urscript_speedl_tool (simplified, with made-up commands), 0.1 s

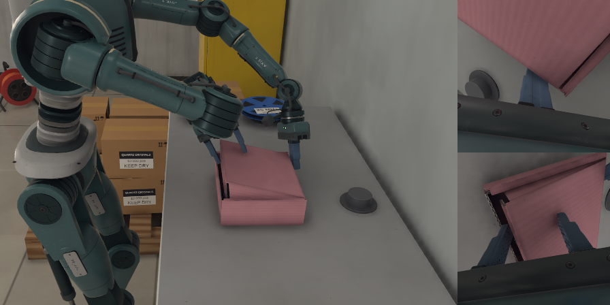R 38 640 1172, 45 89 2, 89 -45 8, 66. L 223 686 1204, 13 91 -39, -29 41 86, 0. Base. Camera 743, 3 48 88, 100 -5 0

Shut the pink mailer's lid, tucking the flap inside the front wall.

right: speedl(in_tool([0.001, -0.025, 0.003, 0.60, 0.04, -0.02]), a=5)
right: rq_move(69)
left: speedl(in_tool([0.000, 0.000, 0.000, 0.00, 0.00, 0.00]), a=5)
left: rq_move(255)
set_base([0.000, 0.000, 0.00])
